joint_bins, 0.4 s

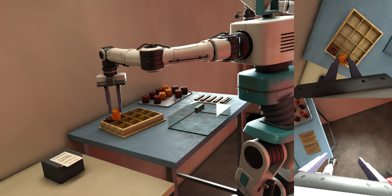R joints 120 54 -101 98 -71 101 -135, 447 -288 256, 0 0 -100, 0 -100 0, 128. L joints 90 85 -89 77 -90 91 -39, 391 612 107, 0 0 -100, -51 -86 0, 36. Torso joints 384. Base. Camera -806 1012 508, 87 -41 -28, -45 -89 -10

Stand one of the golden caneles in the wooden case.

128 128 128 128 128 128 128 255 112 127 121 127 132 105 128 70 128 128 128 128
